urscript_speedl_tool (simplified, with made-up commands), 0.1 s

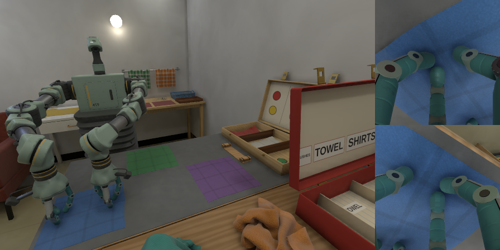R -455 469 456, 0 100 2, -35 -1 94, 26, tips 0 -39 146, 10 6 147, -10 6 147. L -304 469 509, 0 100 1, 35 1 -94, 19, tips 0 28 147, 10 -6 147, -10 -6 147. Base. Camera 484, -1 34 94, 100 3 0

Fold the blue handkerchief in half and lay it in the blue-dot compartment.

right: speedl(in_tool([0.000, 0.000, 0.000, 0.00, 0.00, 0.00]), a=5)
right: rq_move(222)
right: set_thumb([0.000, 0.067, -0.001])
right: set_index([0.000, 0.000, 0.000])
right: set_middle([0.000, 0.000, 0.000])
left: speedl(in_tool([0.000, 0.000, 0.000, 0.00, 0.00, 0.00]), a=5)
left: rq_move(224)
left: set_thumb([0.000, 0.000, 0.000])
left: set_index([0.000, 0.000, 0.000])
left: set_middle([0.000, 0.000, 0.000])
set_base([0.000, 0.000, 0.00])
